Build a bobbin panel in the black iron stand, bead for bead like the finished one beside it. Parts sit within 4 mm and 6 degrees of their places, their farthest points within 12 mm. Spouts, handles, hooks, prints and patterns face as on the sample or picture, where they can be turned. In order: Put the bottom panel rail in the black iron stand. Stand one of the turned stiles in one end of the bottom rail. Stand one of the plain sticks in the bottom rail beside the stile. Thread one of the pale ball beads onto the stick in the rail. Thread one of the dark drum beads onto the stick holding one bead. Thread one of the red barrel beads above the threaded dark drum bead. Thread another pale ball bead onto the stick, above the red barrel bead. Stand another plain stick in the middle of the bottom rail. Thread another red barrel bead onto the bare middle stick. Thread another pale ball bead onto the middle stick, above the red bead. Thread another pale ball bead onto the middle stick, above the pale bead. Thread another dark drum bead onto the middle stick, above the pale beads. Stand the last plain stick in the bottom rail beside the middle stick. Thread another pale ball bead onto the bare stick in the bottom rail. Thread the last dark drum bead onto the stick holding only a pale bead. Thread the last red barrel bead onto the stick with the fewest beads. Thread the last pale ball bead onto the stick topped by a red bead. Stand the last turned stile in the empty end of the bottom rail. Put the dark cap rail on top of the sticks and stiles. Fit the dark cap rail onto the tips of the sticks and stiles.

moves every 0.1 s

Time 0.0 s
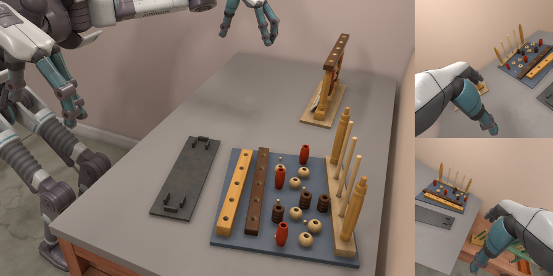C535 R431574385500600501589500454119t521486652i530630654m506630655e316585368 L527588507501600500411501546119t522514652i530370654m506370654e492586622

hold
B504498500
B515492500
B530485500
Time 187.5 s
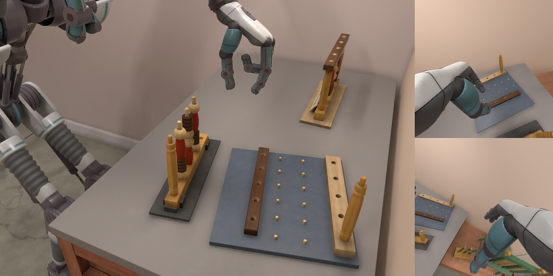C535 R451529357500600500589500454119t521486652i530630654m506630655e349554342 L521588429489597477403496526019t521469653i522415655m509446592e507524567

L538496454506500496500t500499500i500501500m500500501e500494446
L537497453506500496500t500498500i500502500m499500500e498496444
L537498453506500496500t500502501i500498501m500500501e497501443
L537498453506500496500t500501500i500499500e495505442
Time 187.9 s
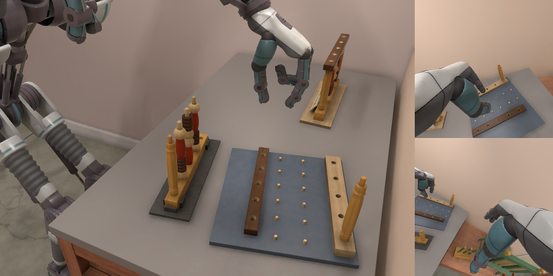C535 R451530357500600500589500454119t521486652i530630654m506630655e349554342 L537587410493599486403497526017t521468653i523415655m509446593e506523544

L538499453505500496500e492506440
L537500453505500495500
L537501453505500495500
L537504453505500496500e483518435
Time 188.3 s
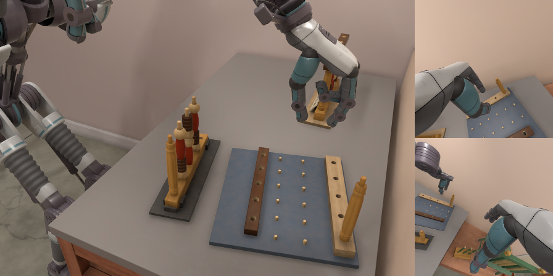C535 R451529357500600500589500454119t521486652i530630654m506630655e349554342 L552586392497600495403498526018t521469653i523415655m509446593e503527519

L537507454504500496500e480523432
L533512458503500496500e477526437
L525520467e481529450
L517522478e488528466
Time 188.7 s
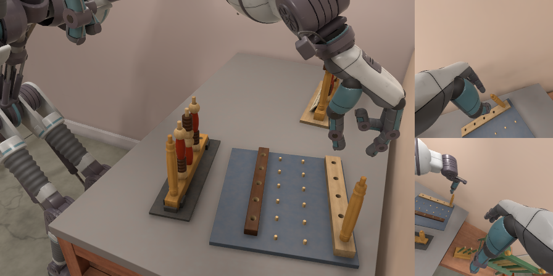C535 R451530357500600500589500454119t521486652i530630654m506630655e349554342 L564591378499600499403499526018t521469653i523415655m509446593e494538493

L510519490500499498500e495522484
L505514497e500515495
Le502507501
hold
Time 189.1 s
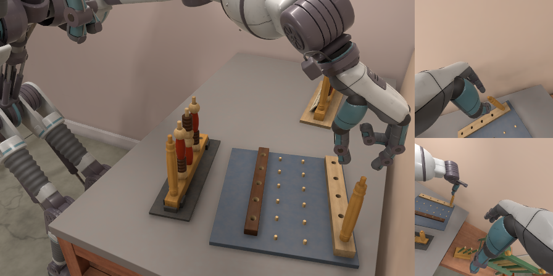C535 R451530357500600500589500454119t521486652i530630654m506630655e349554342 L566596375500600499403500525018t521469653i523415655m509446593e493545488

hold
hold
L500501500
hold
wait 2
